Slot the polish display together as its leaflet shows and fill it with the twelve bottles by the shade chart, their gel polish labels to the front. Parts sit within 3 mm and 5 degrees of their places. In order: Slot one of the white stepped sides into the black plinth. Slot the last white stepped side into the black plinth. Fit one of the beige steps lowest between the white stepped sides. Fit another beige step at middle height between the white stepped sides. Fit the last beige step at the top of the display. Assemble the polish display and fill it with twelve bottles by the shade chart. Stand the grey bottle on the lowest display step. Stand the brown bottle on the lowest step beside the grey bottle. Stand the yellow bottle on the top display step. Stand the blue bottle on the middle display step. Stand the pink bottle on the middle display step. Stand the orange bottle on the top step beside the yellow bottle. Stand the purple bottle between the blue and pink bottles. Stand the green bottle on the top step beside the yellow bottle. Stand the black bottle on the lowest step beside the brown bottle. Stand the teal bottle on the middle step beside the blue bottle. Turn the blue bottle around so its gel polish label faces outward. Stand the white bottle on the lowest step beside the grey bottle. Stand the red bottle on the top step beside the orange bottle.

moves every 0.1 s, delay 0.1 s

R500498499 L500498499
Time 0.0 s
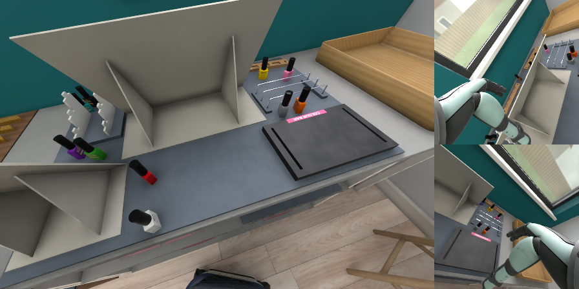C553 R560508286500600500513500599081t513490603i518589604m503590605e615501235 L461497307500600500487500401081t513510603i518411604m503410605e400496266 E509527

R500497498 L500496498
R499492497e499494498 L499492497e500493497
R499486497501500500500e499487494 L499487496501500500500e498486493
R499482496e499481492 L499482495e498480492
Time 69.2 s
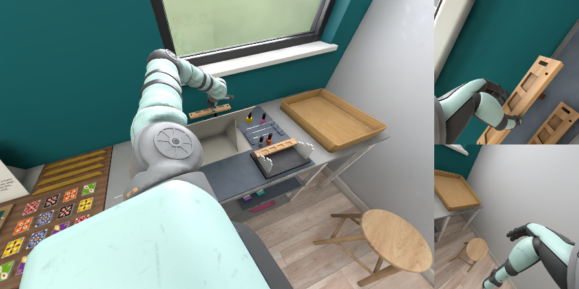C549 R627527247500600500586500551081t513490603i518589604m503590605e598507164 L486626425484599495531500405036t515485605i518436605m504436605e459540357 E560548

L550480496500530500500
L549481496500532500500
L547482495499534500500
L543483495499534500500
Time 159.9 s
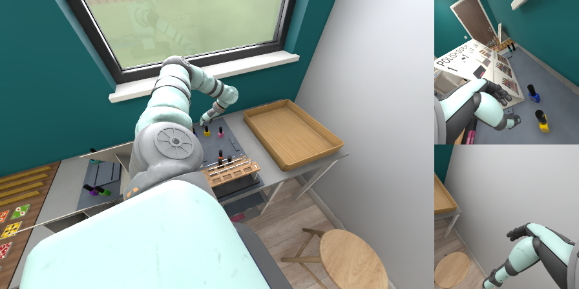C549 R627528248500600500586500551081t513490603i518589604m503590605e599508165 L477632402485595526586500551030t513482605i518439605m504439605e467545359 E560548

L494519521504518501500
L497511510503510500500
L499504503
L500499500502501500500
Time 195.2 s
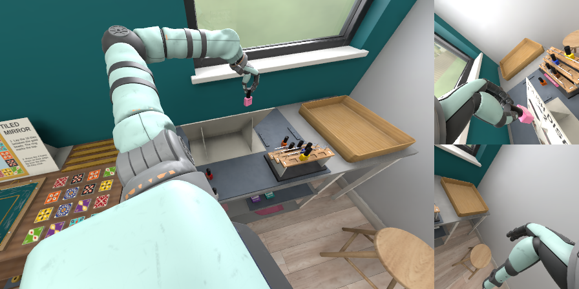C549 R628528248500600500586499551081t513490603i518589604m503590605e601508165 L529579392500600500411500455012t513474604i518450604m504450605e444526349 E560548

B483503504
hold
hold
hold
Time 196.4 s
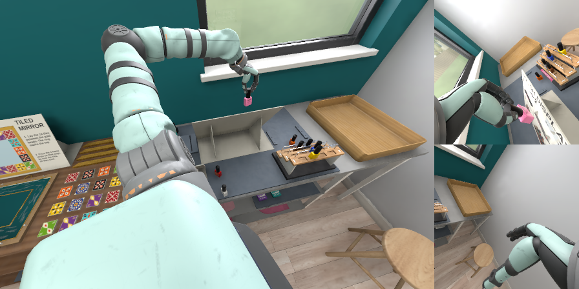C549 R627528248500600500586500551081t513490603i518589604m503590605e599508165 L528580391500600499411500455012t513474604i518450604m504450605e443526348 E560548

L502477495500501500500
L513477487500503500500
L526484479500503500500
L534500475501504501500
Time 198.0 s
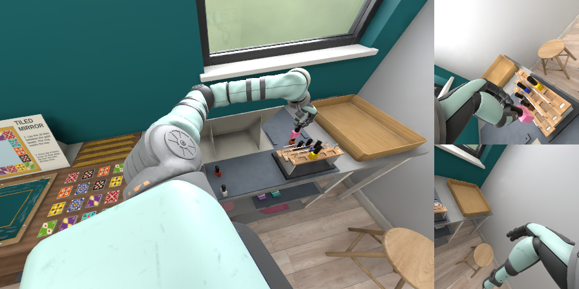C549 R627528248500600500586500551081t513490603i518589604m503590605e598507165 L579605355496600502402497481012t512474604i518450604m504450605e486571356 E560548

L513542489501504500500
L506537494
L500528498
L498516500
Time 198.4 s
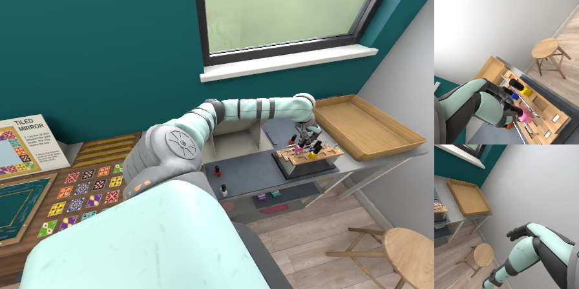C549 R627528248500600500586500551081t513490603i518589604m503590605e598507165 L585622351496600503401496485012t512474604i518450604m504450605e490580352 E560548

L498506500
hold
L499499500
hold
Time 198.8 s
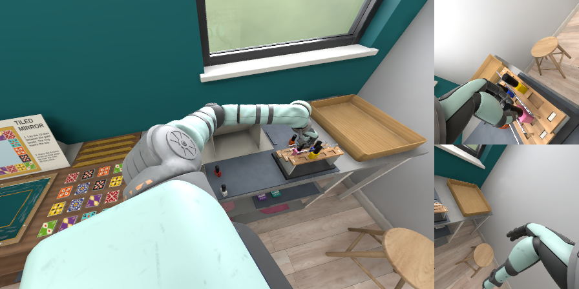C549 R627528248500600500586500551081t513490603i518589604m503590605e598507165 L585625352496600503401497485012t512474604i518450604m504450605e490581351 E560548

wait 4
L498498500
hold
hold
hold
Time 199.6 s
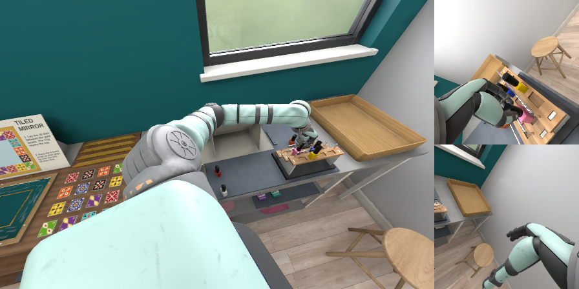C549 R627528248500600500586500551081t513490603i518589604m503590605e598507165 L585625352496600503401497485012t512474604i518450604m504450605e490581352 E560548

L499501500499498499500
L498504501498497499500
L498505500499498500500
L499505499
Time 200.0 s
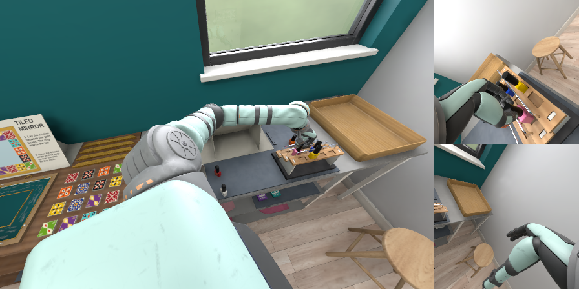C549 R627528248500600500586500551081t513490603i518589604m503590605e598507165 L584627352497600501402497482012t512474604i518450604m504450605e489582351 E560548

L499504499
L499502499
L499501499
hold
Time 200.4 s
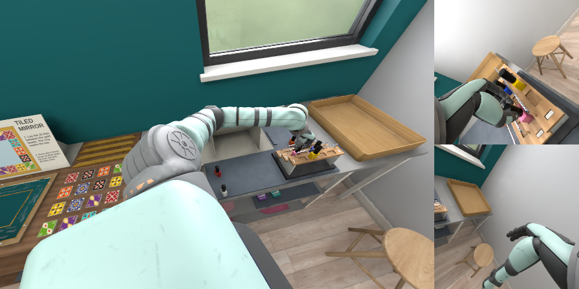C549 R627528248500600500586500551081t513490603i518589604m503590605e598507165 L584629352496600502402497482012t512474604i518450604m504450605e489582351 E560548

L499499500
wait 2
Lt499498500i500500501m500500501
L499498500t500499500m500500501
Lt500501500i500500499m500500499
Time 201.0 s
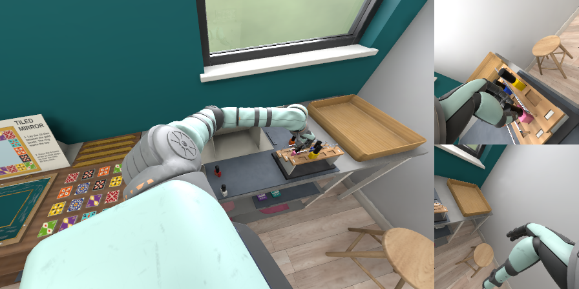C549 R627528248500600500586500551081t513490603i518589604m503590605e598508165 L585629352496600502402497482013t512475604i518450605m504449605e489583351 E560548

Li500500499m500499499
Lt500501499i500498499m500498499
Lt500502500i500497500m500497500
Lt500503500i500497500m500497500
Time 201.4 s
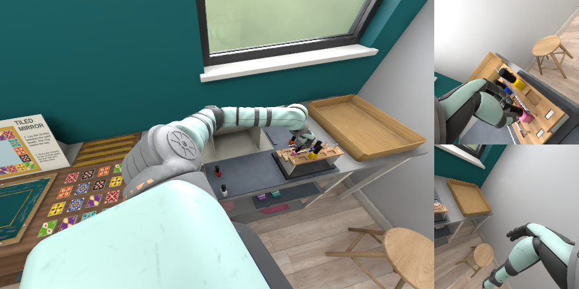C549 R627528248500600500586500551081t513490603i518589604m503590605e598507165 L584629352496600502402497482016t512477604i518448604m503448605e489582351 E560548

L499496499i500497500
L500486500500499500500t500504500i500495501m500494501
L501478504500497500500i500495501
L507482519500490499500t501503500i500495501
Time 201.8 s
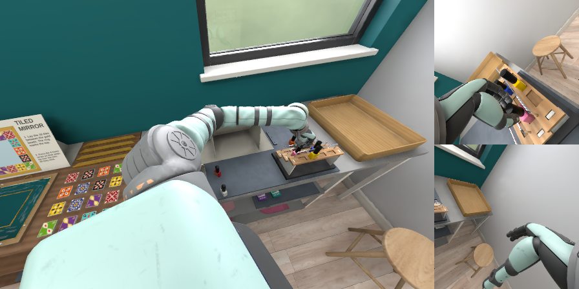C549 R627528248500600500586500551081t513490603i518589604m503590605e598507165 L585626352496600502402497481023t512479604i518444605m503444605e489581351 E560548

L512492535500483499500m500498500
L515506542500478498500i499498500
L516518544500475498500
L515525544500475498500
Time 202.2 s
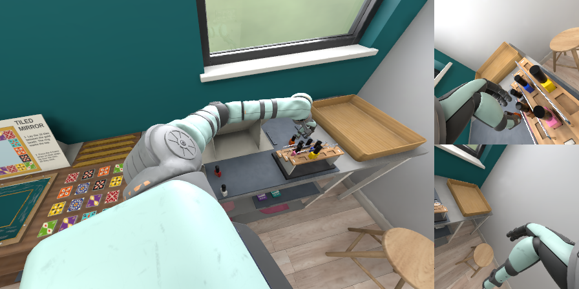C549 R627528248500600500586500551081t513490603i518589604m503590605e599507165 L589624366498600500409498459030t513482604i518440605m503440605e495579351 E560548

L514526540501477498500
L511524531502482499500
L506520521502488499500
L503512511502493499500
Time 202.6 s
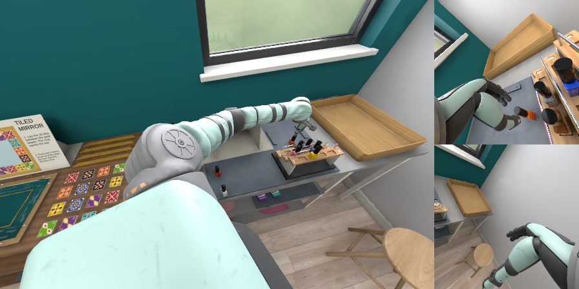C549 R627528248500600500586500551081t513490603i518589604m503590605e598507164 L596636384499600499428498430030t513482604i517439605m503439605e511581342 E560548

hold
L499500500
hold
hold
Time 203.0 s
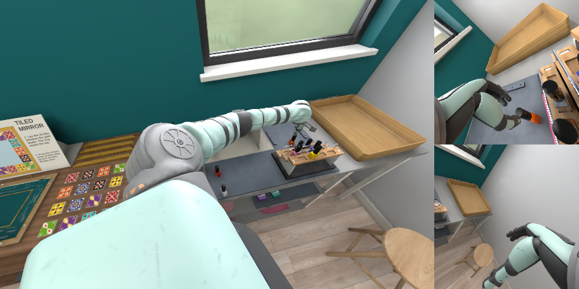C549 R627528248500600500586500551081t513490603i518589604m503590605e598507165 L597639386500600500431500428030t513482604i517439605m503439605e512581341 E560548

hold
L499508499
L499517498500499500500
L499517498
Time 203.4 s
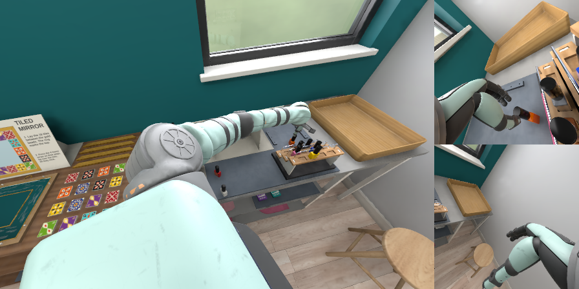C549 R627528248500600500586500551081t513490603i518589604m503590605e598507165 L597642386500600500431500427030t513482604i517439605m503439605e513582341 E560548

L499513499
L498507499
L499502499
hold
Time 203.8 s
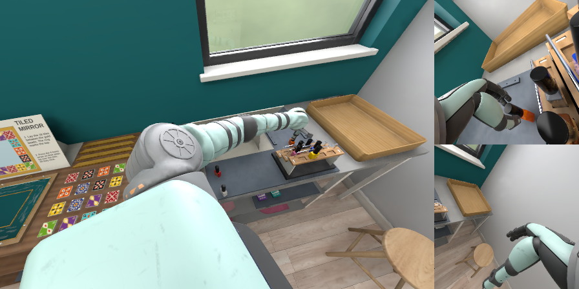C549 R627528248500600500586500551081t513490603i518589604m503590605e598507165 L597647386500600500432500427030t513482604i517439605m503439605e516583338 E560548

L498498499
hold
hold
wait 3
L498497498
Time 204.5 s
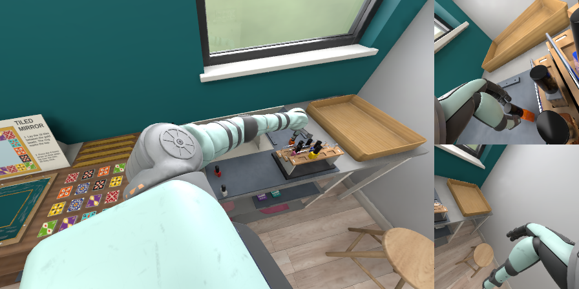C549 R627528248500600500586500551081t513490603i518589604m503590605e598507165 L597648386500600500432500427030t513482604i517439605m503439605e517583337 E560548

hold
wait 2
Lt501490500i500510500m500510500
hold
Li500509500m500509500
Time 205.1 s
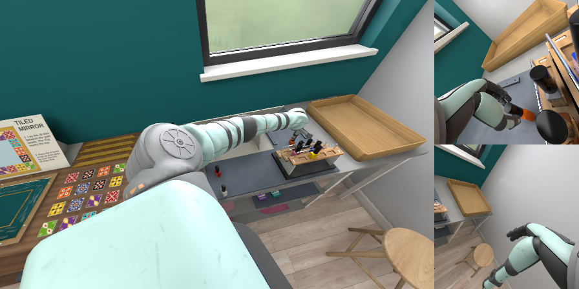C549 R627528248500600500586500551081t513490603i518589604m503590605e598507165 L597647386500600500432500427027t513481604i517441605m503441605e516583338 E560548

hold
Lt500496500i500506500
Lt500494499i500508498m500503499
Lt500491498i500509497m500504498
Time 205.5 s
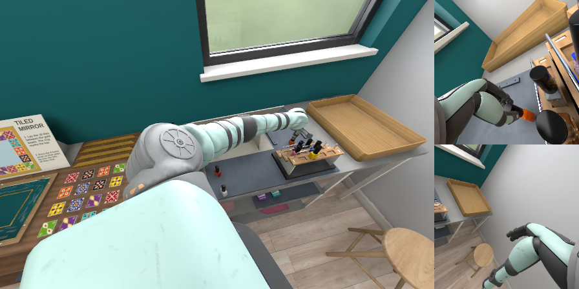C549 R627528248500600500586500551081t513490603i518589604m503590605e598507165 L597647386500600500432500427014t514475605i518448606m503449606e516583338 E560548

Lt500489497i500509496m500504498
Lt500487497m500504498
Lt501485495i500508496
hold
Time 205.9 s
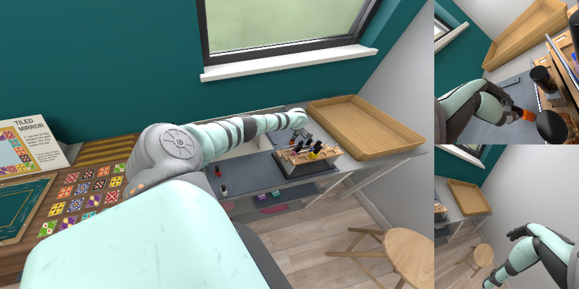C549 R627528248500600500586500551081t513490603i518589604m503590605e598507165 L597647386500600500432500427012t513475605i518450605m503450605e516583338 E560548

L499498499
hold
hold
L499486499500502500500
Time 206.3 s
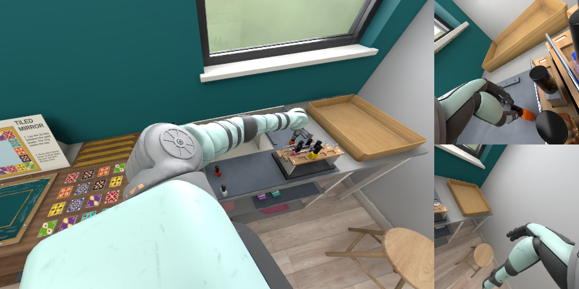C549 R627528248500600500586500551081t513490603i518589604m503590605e598507165 L597648386500600500432500427012t513474605i519449605m503450605e516583337 E560548

L499472497500506500500
L500460493500513500500
L501452489500519500500
L504450482500523500500
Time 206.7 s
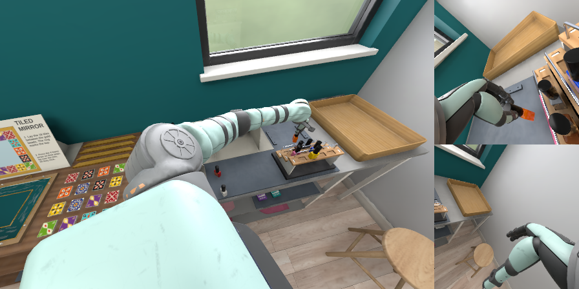C549 R627528248500600500586500551081t513490603i518589604m503590605e598507164 L597632384500600501420500440011t513473605i519449605m503450605e509580344 E560548

L507451476500526500500
L509455470500528501500
L510458465500529501500
L511461461500530501500
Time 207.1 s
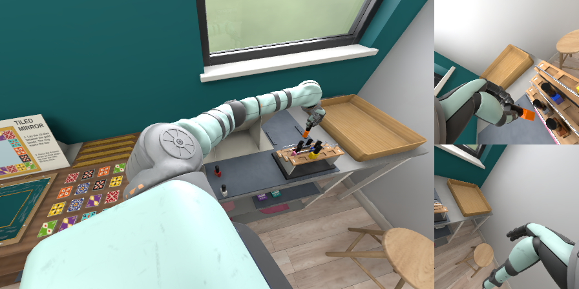C549 R627528248500600500586500551081t513490603i518589604m503590605e598507165 L601613371499600502403500478011t513473605i519449605m503450605e508574347 E560548

L511465459499530501500
L513470456499528500500
L513479455500526500500
L510505463500523500500
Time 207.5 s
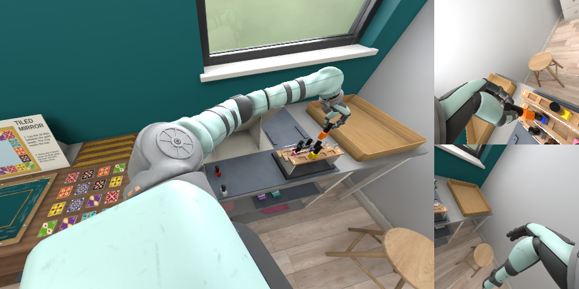C549 R627528248500600500586500551081t513490603i518589604m503590605e598507165 L607602356500600503401499515011t513473605i519449605m503450605e512571346 E560548

L507529475499519500500
L503535488499511500500
L500529496500504500500
L498516499
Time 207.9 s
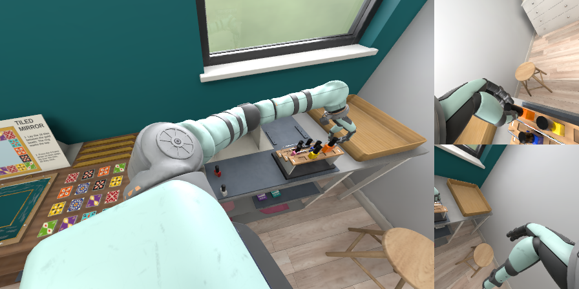C549 R627528248500600500586500551081t513490603i518589604m503590605e598507165 L609613347500600502407499537011t513473605i519449605m503450605e518575341 E560548

L498505499
hold
hold
L499498500
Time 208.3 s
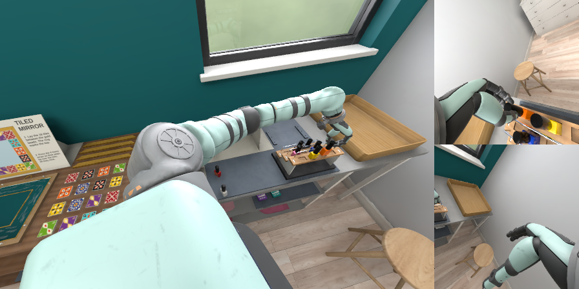C549 R627528248500600500586500551081t513490603i518589604m503590605e598507165 L609616347500600503407499538011t513473605i519449605m503450605e518577340 E560548

hold
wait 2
L498501500502500499500
L498505500503501499500
L498506499
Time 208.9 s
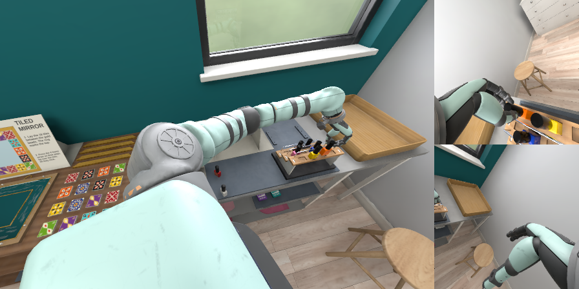C549 R627528248500600500586500551081t513490603i518589604m503590605e598507165 L609617347500600504407499538011t513473605i519449605m503450605e517577340 E560548

L499506499
L499505500
L499502500
L499500499
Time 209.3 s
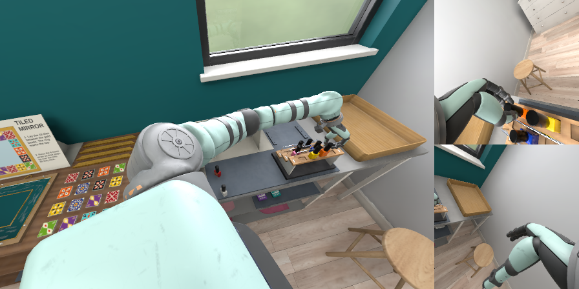C549 R627528248500600500586500551081t513490603i518589604m503590605e598507165 L609620347501600505408499538011t513473605i519449605m503450605e517579339 E560548

hold
hold
hold
hold
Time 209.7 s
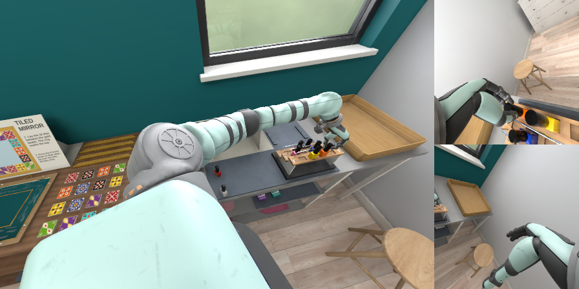C549 R627528248500600500586500551081t513490603i518589604m503590605e598507165 L609621347501600505408499538011t513473605i519449605m503450605e517579339 E560548

hold
L499499500
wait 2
Lt499499500i499501501m501500500
Lt500499500i499500500m501500500
L499498500t500501500i500500499m500499500
Li501499499
Lt500501500i501499500m499498500
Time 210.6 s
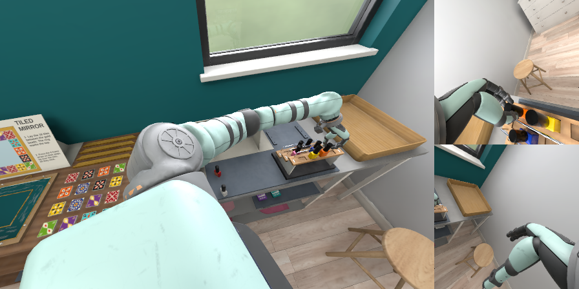C549 R627528248500600500586500551081t513490603i518589604m503590605e598507165 L610621347501600505408499538015t513476605i519448605m503448605e518579339 E560548

Lt500502500i500498500m500497500
Lt500504500i500496500m500494500
Li499495500
Li499497501m500497500
L498495499t500502500i498497501m500498500
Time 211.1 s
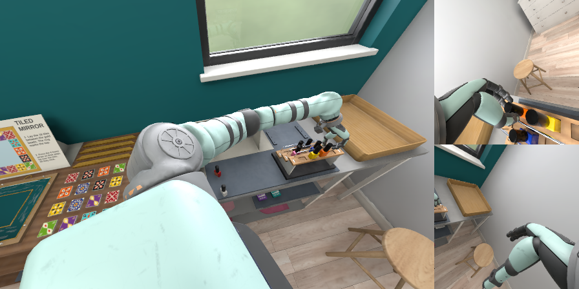C549 R627528248500600500586500551081t513490603i518589604m503590605e598507165 L610621347501600505408499538024t513479605i519443605m503443605e518579339 E560548

L497485499t500503500i499497500m500497500
L491476498
L474476495e474496520
L457481490e458501525
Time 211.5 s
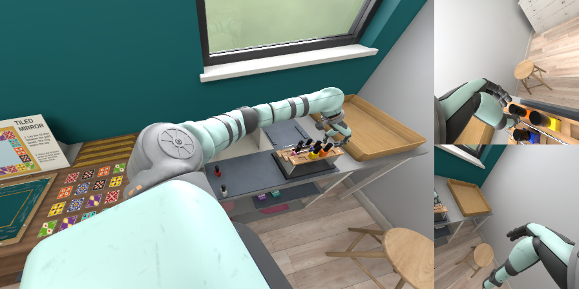C549 R627528248500600500586500551081t513490603i518589604m503590605e598508165 L607614347501600506408499538029t512481605i518440605m503440605e511577344 E560548

L448489488499503500500
L446495488499505500500
L446499487499507501500
L447500487498509501500
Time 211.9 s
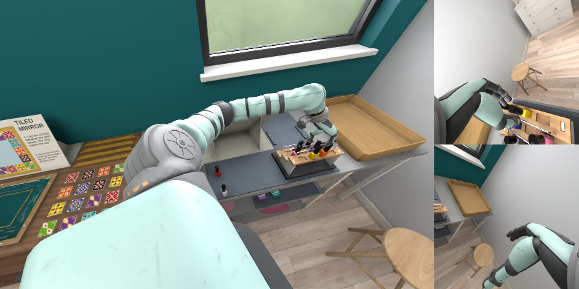C549 R627528248500600500586500551081t513490603i518589604m503590605e598507164 L588610342502600506409499541030t512482605i518440605m503440605e495579351 E560548

L447501487498510501500
L446500487499510501500
L446500487499511502500
L446500487498512502500e456492500
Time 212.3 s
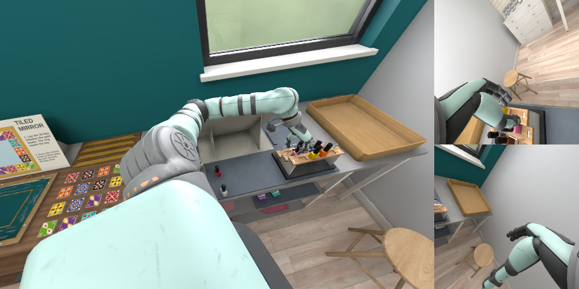C549 R627528248500600500586500551081t513490603i518589604m503590605e598507165 L562611336503600505417499555030t512482605i518440605m503440605e468576355 E560548

L447500488498512501500e456491497
L447500489499513501500e456486495
L446500490499513502500e456481493
L446501492499513502500e456480490
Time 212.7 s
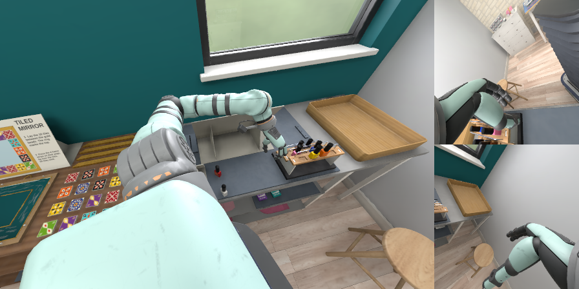C549 R627528248500600500586500551081t513490603i518589604m503590605e599507165 L541611331503600504426500568030t512482605i518440605m503440605e453572353 E560548

L446501497499513501500e456480486
L446500503499514501500e458481483
L446500508499514502500e461484481
L447500512499513502500e465490479
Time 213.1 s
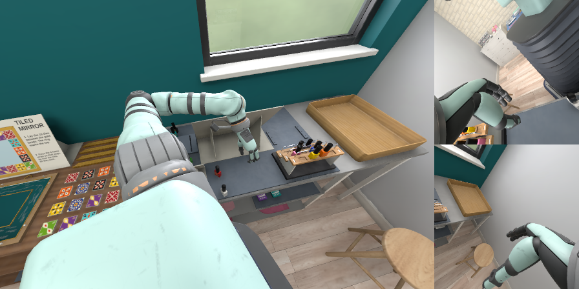C549 R627528248500600500586500551081t513490603i518589604m503590605e599508165 L515612331503600502443500582030t512482605i518440605m503439605e429562344 E560548

L449500517499513502500
L450500520500513502500
L450501522500512502500
L450500522500512502500
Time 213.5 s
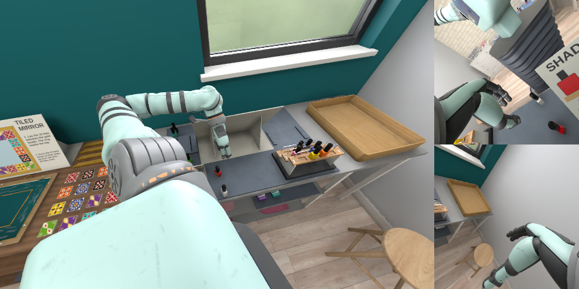C549 R627528248500600500586500551081t513490603i518589604m503590605e599508165 L496612337503600501458500591030t512482605i518440605m503439605e419561337 E560548

L451500523500512502500
L451500523500511502500
L450500523500510501500
L450500522500509501500
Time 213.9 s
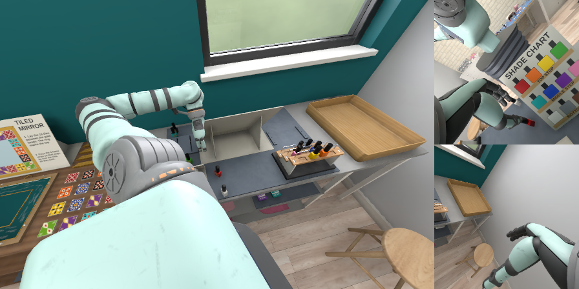C549 R627528248500600500586500551081t513490603i518589604m503590605e599508165 L474613347502600500474501597030t512482605i518440605m503439605e412558330 E560548

L451502522500508502500
L452506521501507502500
L454516520
L460526518
